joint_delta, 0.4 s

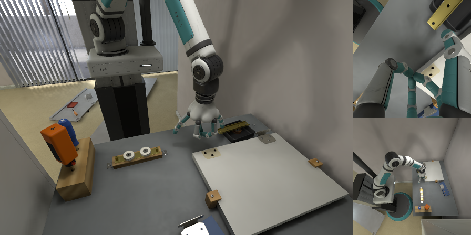R joints -29 38 105 4 35 35, 515 267 78, 0 4 -100, 99 -15 -1, 4, tips 0 -9 132, 93 -30 143, 6 8 133, -6 8 133, -94 -30 143. Torso joints 774. Camera 923 31 493, -76 26 -59, 31 95 1

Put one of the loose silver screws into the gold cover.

R405543436520509537496t500503497i500500500m498498497r502497498l500500500
